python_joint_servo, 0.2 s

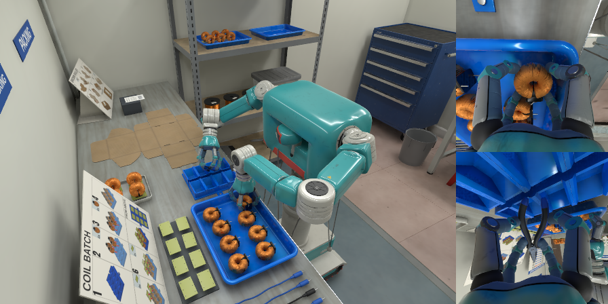R joints 48 38 -28 123 -120 81 152, 465 -80 890, 38 60 -71, -24 80 55, 41, tips 0 -32 122, 38 0 122, 0 22 121, -19 0 121. L joints 87 44 -74 112 -91 87 -51, 403 106 826, -1 0 -100, -73 -68 0, 56, tips 0 36 123, 34 0 123, 0 -33 123, -35 0 123. Torso joints 324. Base. Camera 795 757 1604, -37 -73 -58, -88 47 -2
right.servo_j([0.838, 0.661, -0.494, 2.147, -2.087, 1.413, 2.647])
right.gripper.move(0.041)
right.move_thumb(0.000, -0.032, 0.122)
right.move_index(0.038, 0.000, 0.122)
right.move_middle(0.000, 0.022, 0.121)
right.move_ring(-0.019, 0.000, 0.121)
left.servo_j([1.510, 0.763, -1.299, 1.950, -1.581, 1.517, -0.896])
left.gripper.move(0.056)
left.move_thumb(0.000, 0.036, 0.123)
left.move_index(0.034, 0.000, 0.123)
left.move_middle(0.000, -0.033, 0.123)
left.move_ring(-0.035, 0.000, 0.123)
torso.move(0.324)
base.move(0.000, 0.000, 0.000)

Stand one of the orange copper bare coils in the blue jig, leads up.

right.gripper.move(0.026)
right.move_thumb(-0.001, -0.022, 0.118)
right.move_index(0.016, 0.014, 0.116)
right.move_middle(-0.010, -0.009, 0.101)
right.move_ring(0.018, 0.005, 0.088)
left.servo_j([1.564, 0.776, -1.254, 1.932, -1.504, 1.565, -0.876])
left.gripper.move(0.041)
left.move_thumb(0.000, 0.018, 0.117)
left.move_index(0.008, 0.000, 0.113)
left.move_middle(0.000, -0.007, 0.113)
left.move_ring(-0.008, 0.000, 0.113)
